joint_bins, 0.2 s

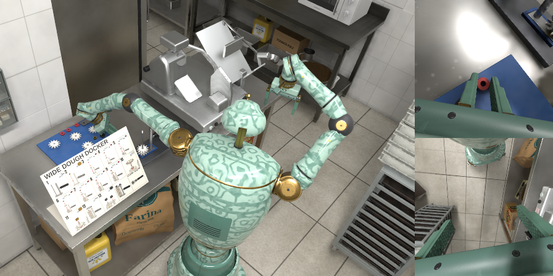R joints 158 22 -92 87 -91 142 -161, 337 -85 459, 0 0 -100, 0 100 0, 110. L joints 124 68 124 51 -86 -121 56, 216 670 24, 31 -59 -74, -88 -47 1, 21. Torso joints 267. Base. Camera -979 -215 1498, 67 22 -71, 40 -91 11

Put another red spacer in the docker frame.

128 128 128 129 128 128 129 255 144 126 118 134 121 130 127 40 128 128 128 128
